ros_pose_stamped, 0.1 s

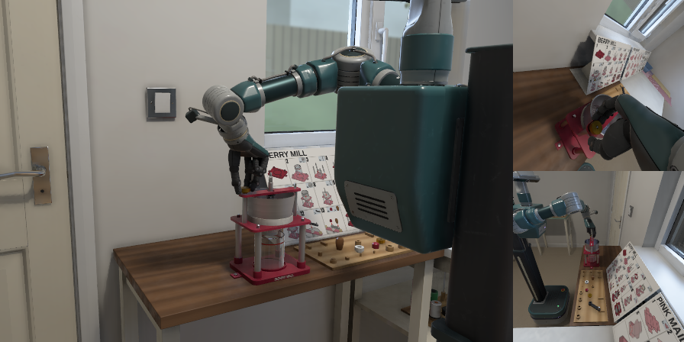R 492 72 224, 0 0 -100, 47 -88 -1, 31, tips 15 25 124, 24 71 125, 6 71 125, -10 42 57, -22 41 53. Base. Camera -409 549 445, 86 -49 -18, -49 -87 2
pose: {position: {x: 0.4916, y: 0.0723, z: 0.2239}, orientation: {x: -0.971, y: -0.241, z: 0.001, w: 0.002}}
gripper: {position: 0.0305}
thumb: {thumb_x: 0.0149, thumb_y: 0.0250, thumb_z: 0.1238}
index: {index_x: 0.0243, index_y: 0.0706, index_z: 0.1255}
middle: {middle_x: 0.0063, middle_y: 0.0705, middle_z: 0.1253}
ring: {ring_x: -0.0098, ring_y: 0.0424, ring_z: 0.0573}
little: {little_x: -0.0221, little_y: 0.0405, little_z: 0.0532}
base: {forward: 0.0000, left: 0.0000, turn_left: 0.000}

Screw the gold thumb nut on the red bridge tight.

pose: {position: {x: 0.4920, y: 0.0725, z: 0.2239}, orientation: {x: -0.934, y: -0.358, z: 0.002, w: 0.003}}
gripper: {position: 0.0315}
thumb: {thumb_x: 0.0150, thumb_y: 0.0245, thumb_z: 0.1239}
index: {index_x: 0.0234, index_y: 0.0705, index_z: 0.1255}
middle: {middle_x: 0.0063, middle_y: 0.0703, middle_z: 0.1253}
ring: {ring_x: -0.0098, ring_y: 0.0408, ring_z: 0.0625}
little: {little_x: -0.0216, little_y: 0.0396, little_z: 0.0576}
